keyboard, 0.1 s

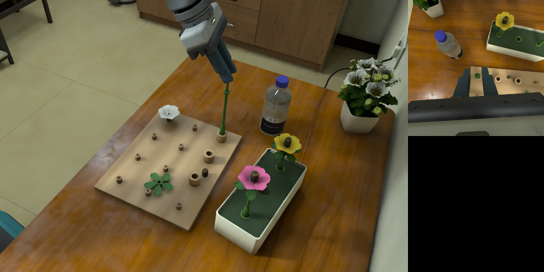R 66 429 590, 52 85 -14, -27 0 -96, 20. Camera 631, 3 72 69, 100 -4 0

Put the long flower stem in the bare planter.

> f7
